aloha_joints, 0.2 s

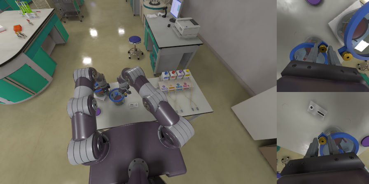R joints -27 77 -8 75 0 35 -14, 509 39 164, 0 0 -100, -65 76 0, 33. L joints 2 68 6 72 0 33 -77, 551 210 165, 1 0 -100, 97 26 1, 33. Torso joints 958. Base. Camera 13 -10 970, 52 -9 -85, -16 -99 0
[0.042, 1.195, 0.110, 1.258, -0.003, 0.570, -1.350, 0.35, -0.468, 1.346, -0.134, 1.314, 0.005, 0.612, -0.240, 0.35, 0.958, 0.000, 0.000, 0.000]

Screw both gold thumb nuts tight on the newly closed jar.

[0.041, 1.187, 0.121, 1.259, -0.007, 0.564, -0.910, 0.35, -0.469, 1.337, -0.120, 1.309, 0.001, 0.612, -0.742, 0.35, 0.958, 0.000, 0.000, 0.000]
